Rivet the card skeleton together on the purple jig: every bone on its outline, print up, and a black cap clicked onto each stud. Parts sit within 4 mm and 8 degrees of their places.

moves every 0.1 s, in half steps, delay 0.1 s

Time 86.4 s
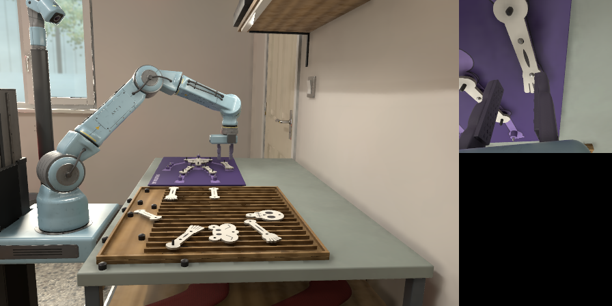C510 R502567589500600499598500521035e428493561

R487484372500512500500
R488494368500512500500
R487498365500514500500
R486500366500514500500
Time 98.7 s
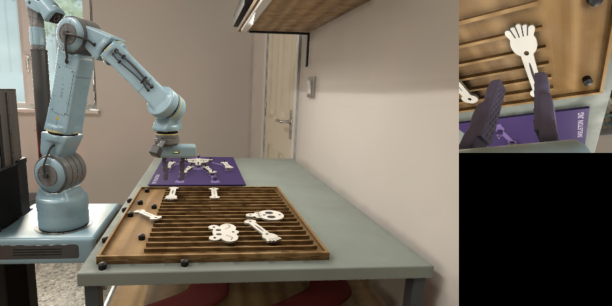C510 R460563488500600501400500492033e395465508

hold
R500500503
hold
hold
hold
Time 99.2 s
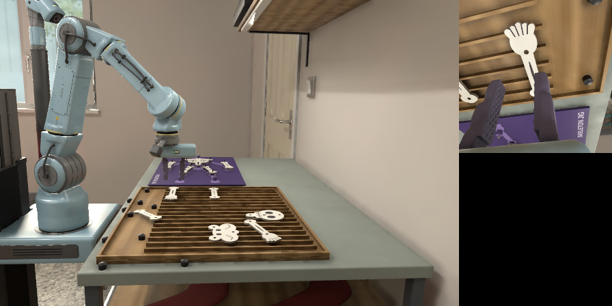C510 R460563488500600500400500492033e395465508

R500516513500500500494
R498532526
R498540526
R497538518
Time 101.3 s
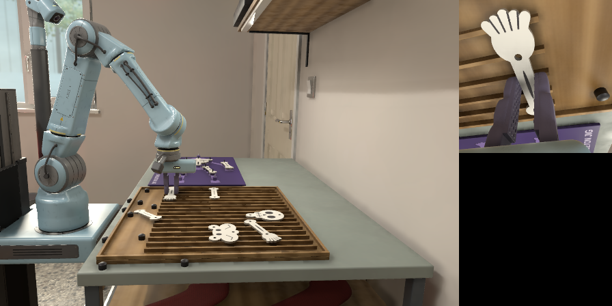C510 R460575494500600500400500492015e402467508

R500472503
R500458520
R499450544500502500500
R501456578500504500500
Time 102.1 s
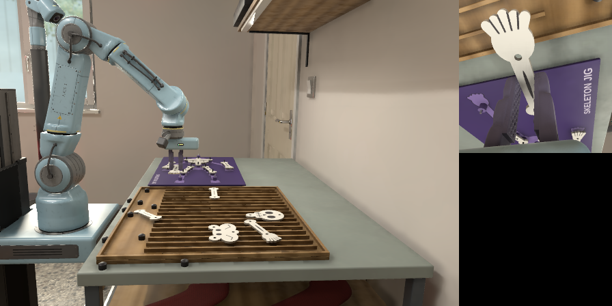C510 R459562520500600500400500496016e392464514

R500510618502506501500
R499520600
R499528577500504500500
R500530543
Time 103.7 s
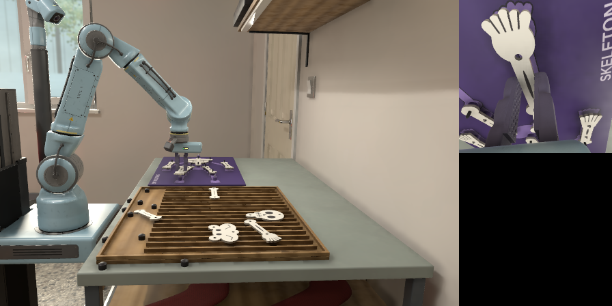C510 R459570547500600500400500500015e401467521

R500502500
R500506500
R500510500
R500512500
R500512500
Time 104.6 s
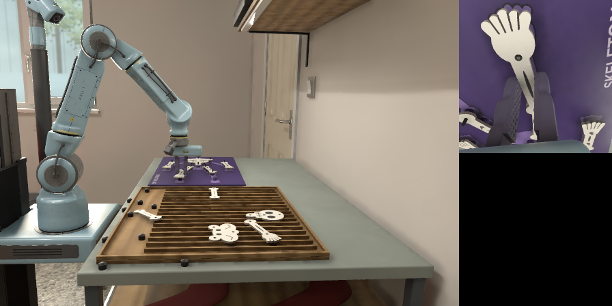C510 R459573547500600500400500500015e403467522

hold
hold
R500500500500500500518
hold
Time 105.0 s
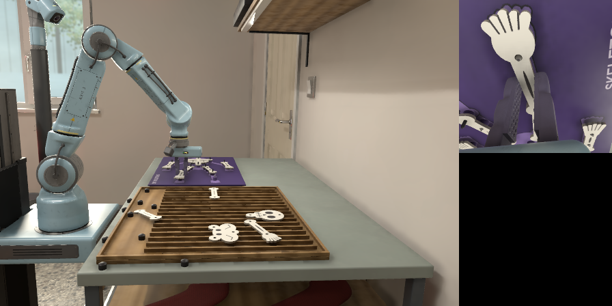C510 R459574547500600500400500500015e403467522

hold
hold
hold
R497498500
R496490499
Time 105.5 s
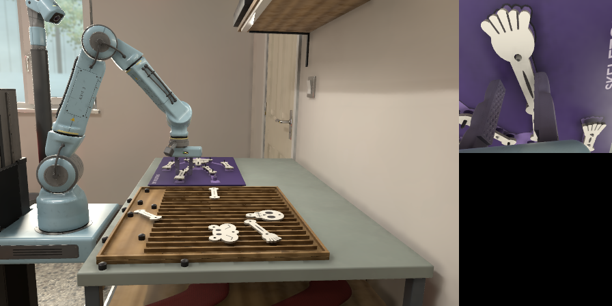C510 R459574547500600500400500500033e403467522

R497478500
R506466489
R517454471
R532456441500498500500
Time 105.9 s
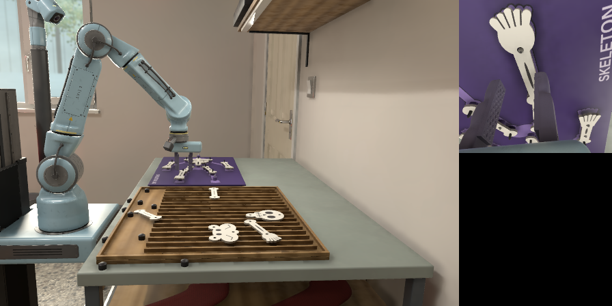C510 R460568545500600500400500500033e400466521

R547470412500496500500
R557486392500496500500
R562494386500496500500
R562498386500494500500
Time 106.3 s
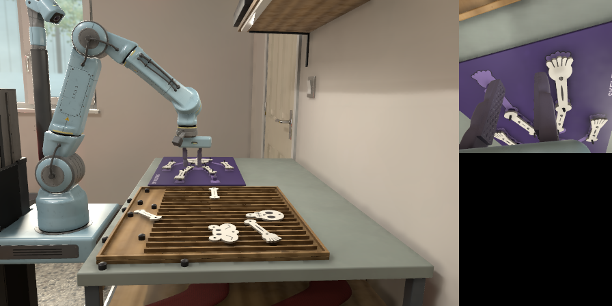C510 R470562526500600501400500497033e401466516

R562500386500494500500
R560500388498494499500e549520472
R557500395498496499500e549522472
R547502412
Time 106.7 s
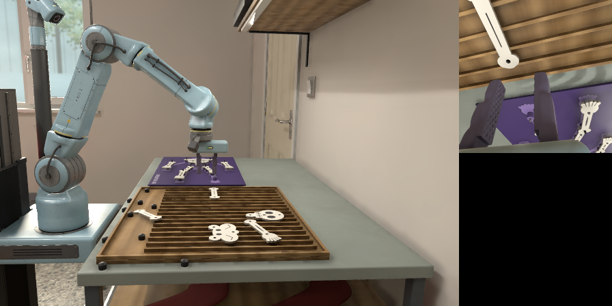C510 R484562501500600500400500493033e411470509

R534504435500498500500
R522504461
R509502484
hold
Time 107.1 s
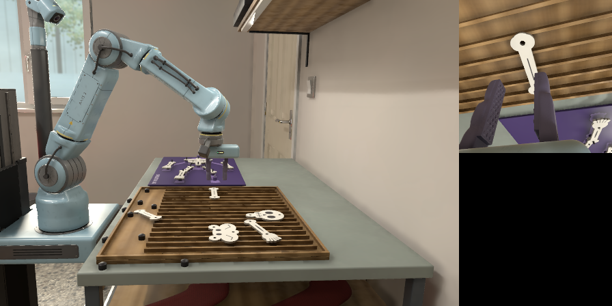C510 R490563489500600501400500492033e418474504

R500500500
hold
R500508507500500500494
R497522520
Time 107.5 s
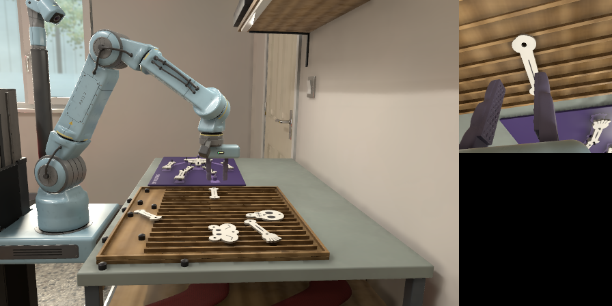C510 R490563489500600500400500492033e419474504

R497534528
R496540525
R499536517
R500530510
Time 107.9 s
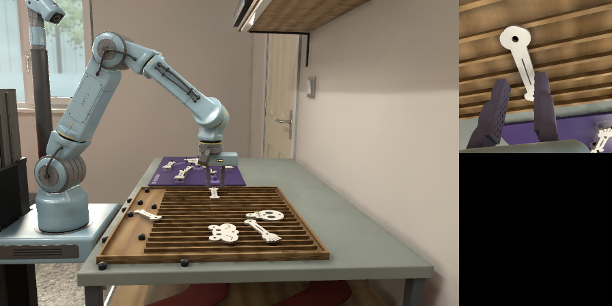C510 R489570494500600500400500492027e420475505

R500522503498500499500
R500516500
R500510500
hold
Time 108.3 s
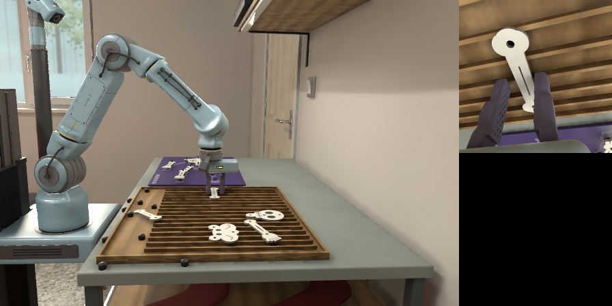C510 R490575495500600500400500492027e423476505

hold
R500500500500500500485
hold
hold
hold
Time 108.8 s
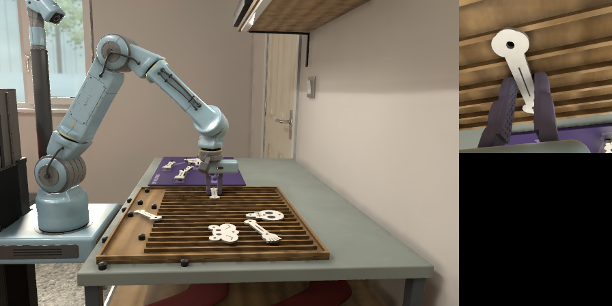C510 R490575495500600500400500492015e423476505

R500498500
R499486502500500500496
R499472504
R499458524500496500500
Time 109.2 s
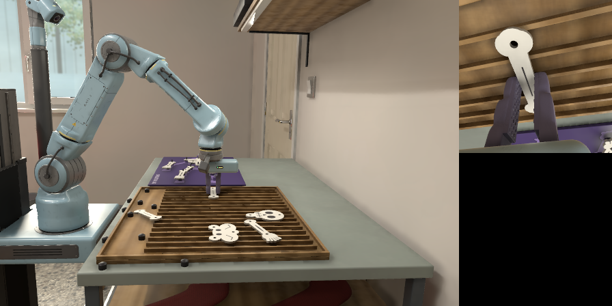C510 R489574495500600500400500492015e422476506

R500450550500490500500
R500456586500484500500
R501470611500480500500
R500484626502478501500
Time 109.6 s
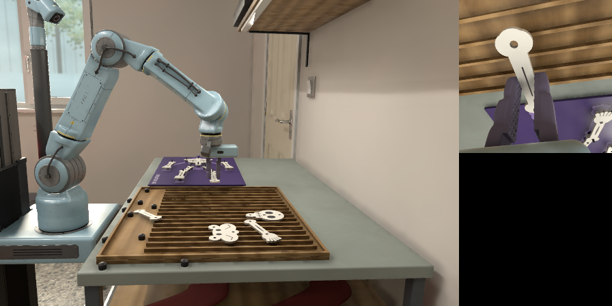C510 R489564506501600500401501485015e417473510

R499492630502476501500
R499500630500474500500
R500502628500474500500
R499500627500474500500
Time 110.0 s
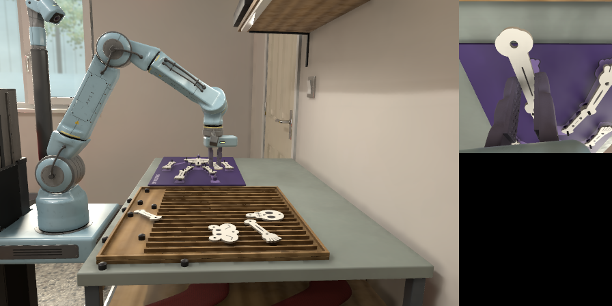C510 R489562534500600500405500468015e418473518

R500500628500472500500
R499500630500472500500e522518554
R500500628502474501500e522522557
R499500630503474500500
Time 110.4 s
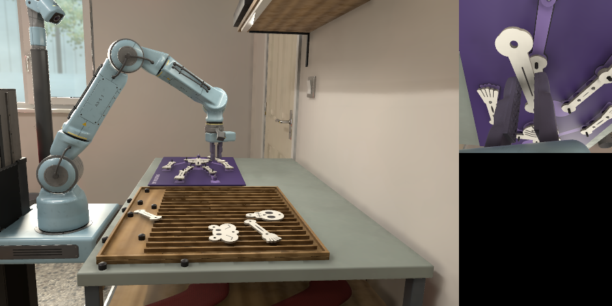C510 R489562561500600500414500449015e422476528

R500500628501474498500
R500504628500474500500
R500508626500476500500
R499518610500482500500
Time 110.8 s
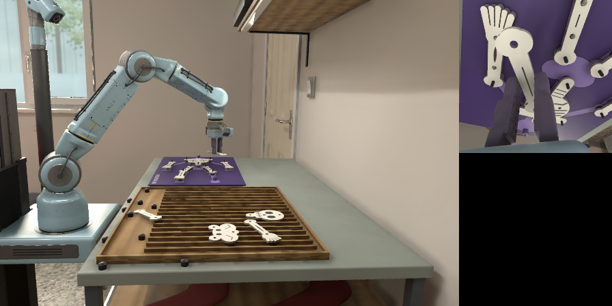C510 R489562589500600500426500433015e428483541

R499526587500486500500
R502532554500490500500
R500532523
R501518506503498500500
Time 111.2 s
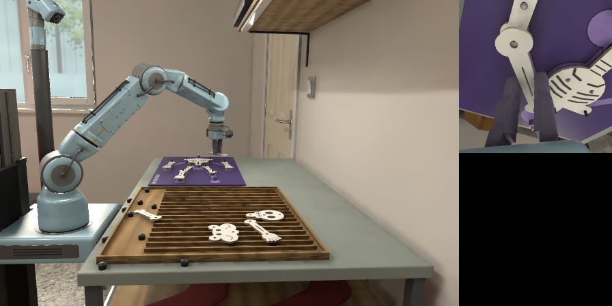C510 R488568609500600499434499425015e433492553

hold
R500500500
hold
hold
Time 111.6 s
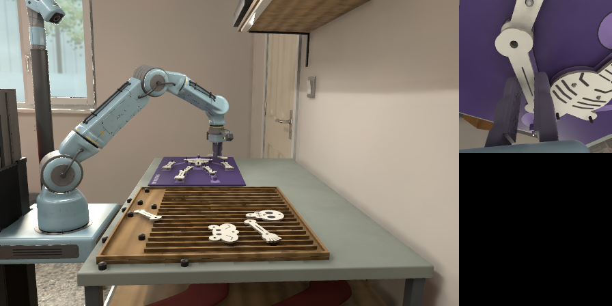C510 R488570609500600501434500425015e434493553

R500504500
R499508502
R499512502
R500512500
R500512500
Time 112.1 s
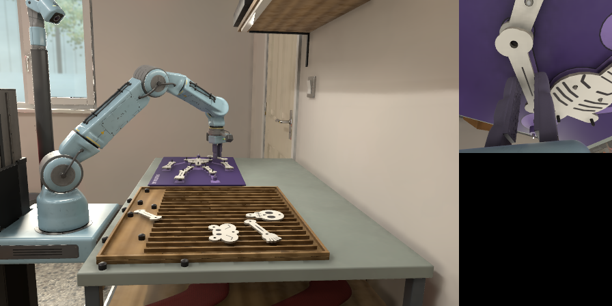C510 R488571610500600501434500425015e434494553

R500510500
R500508500498500499500
hold
R500502500
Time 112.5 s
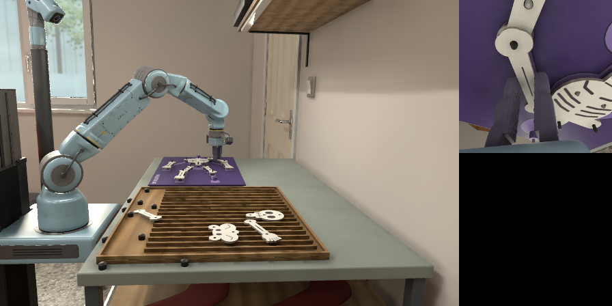C510 R488574610500600500434500425015e435494554

hold
hold
R500500500500500500518
hold
hold
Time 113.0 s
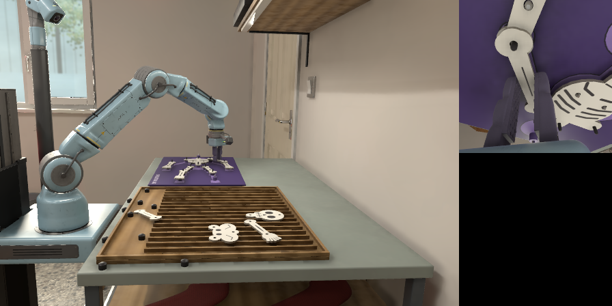C510 R488574610500600500434500425019e435494554

hold
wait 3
R498498499
R497492498
R497478498
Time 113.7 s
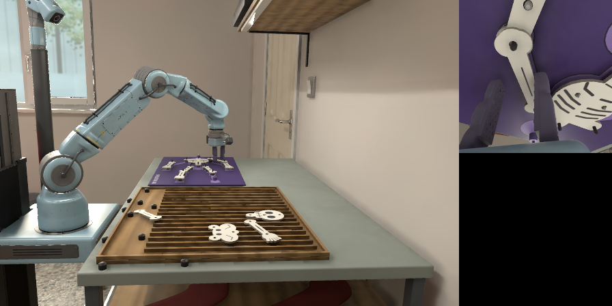C510 R488574609500600500434500425033e435494554

R497466490500506500500
R493454470502520501500
R486454439502536501500
R479466406502552501500
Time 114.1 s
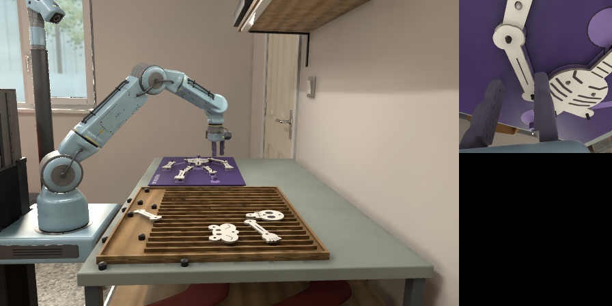C510 R487567607500600500429500429033e432490551

R472482385502564501500
R471492380502570501500
R472498385500570500500
R474500389500568500500
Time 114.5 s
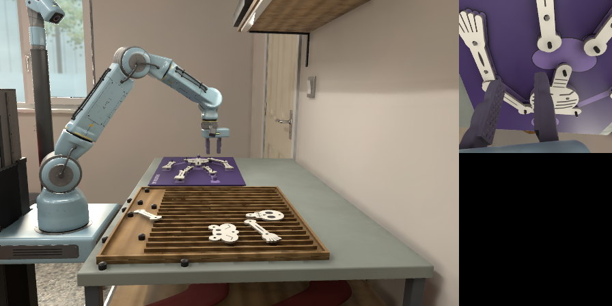C510 R482562584500600502406501467033e421478538

R472500391502568501500
R474500395503570500500
R476500396501570498500
R476500399500568500500
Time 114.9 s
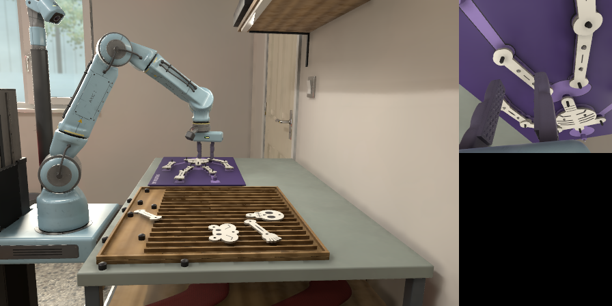C510 R476562560501600503402501519033e410471528

R478500400500568500500
R477500402500568500500
R475500401501568498500
R477500402501568498500
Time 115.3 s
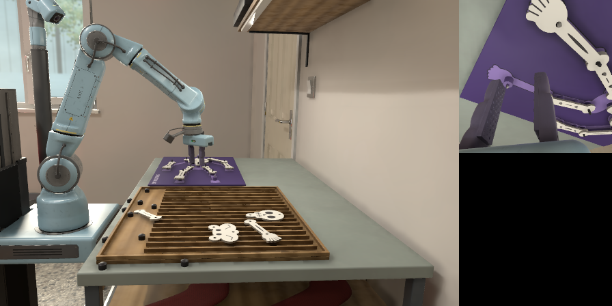C510 R471562538503600502424501565033e402467522

R478500400500568500500
R478500397500570500500
R476500396501570498500
R475500398498568499500
